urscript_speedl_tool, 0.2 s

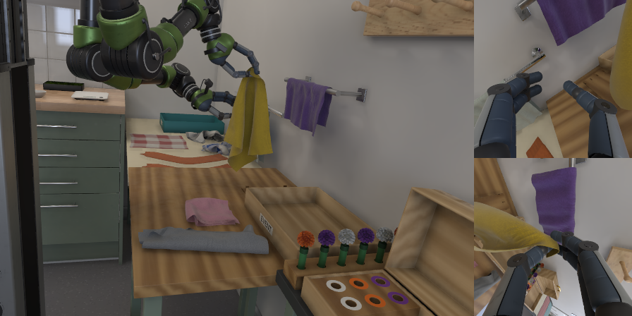R 53 60 1128, 87 48 10, 47 -87 11, 0, tips 0 -4 146, 12 5 148, -12 4 147. L 13 205 1299, 97 21 6, -8 56 -82, 33, tips 0 25 146, 12 -25 146, -12 -25 147. Camera 455, 3 28 96, 99 -10 0

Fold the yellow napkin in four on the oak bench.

speedl(in_tool([0.000, 0.000, 0.000, 0.00, 0.00, 0.00]), a=5) # right
rq_move(255) # right
set_thumb([0.000, 0.000, 0.000]) # right
set_index([0.000, 0.000, 0.000]) # right
set_middle([0.000, 0.000, 0.000]) # right
speedl(in_tool([0.000, 0.000, 0.000, 0.00, 0.00, 0.00]), a=5) # left
rq_move(189) # left
set_thumb([0.000, 0.000, 0.000]) # left
set_index([0.000, 0.000, 0.000]) # left
set_middle([0.000, 0.000, 0.000]) # left
